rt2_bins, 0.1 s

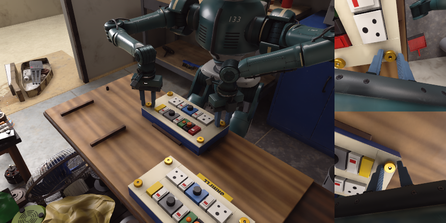R 436 -125 71, 1 1 -100, 41 -91 0, 31. L 373 170 71, 0 1 -100, -82 57 0, 31. Base. Camera 1070 424 672, -64 -46 -61, -58 81 0

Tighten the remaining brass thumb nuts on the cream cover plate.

0 128 128 128 128 128 149 214 128 128 128 128 128 128 214 128 128 128
